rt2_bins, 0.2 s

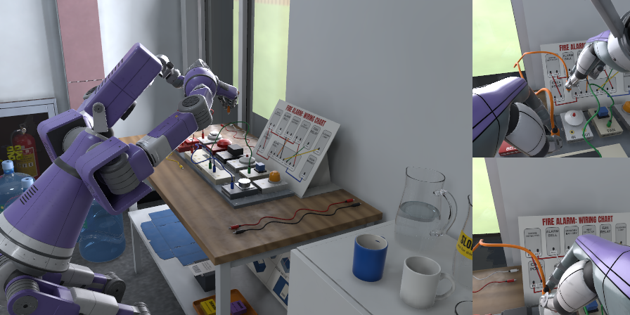R 697 95 1074, 32 37 -87, 78 -63 2, 0, tips 15 36 125, 16 57 126, 7 44 65, -10 42 58. L 598 176 1073, -4 -49 -87, -100 7 1, 0, tips 15 -36 124, 16 -59 126, 7 -45 65, -10 -42 58. Base. Camera -384 -1353 1552, 57 74 -36, 79 -61 1

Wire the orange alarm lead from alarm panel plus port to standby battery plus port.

0 128 128 128 128 128 128 255 128 128 128 128 128 128 128 128 128 128 128 128 128 128 128 128 128 128 255 128 128 128 128 128 128 128 128 128 128 128 128 149 125 138
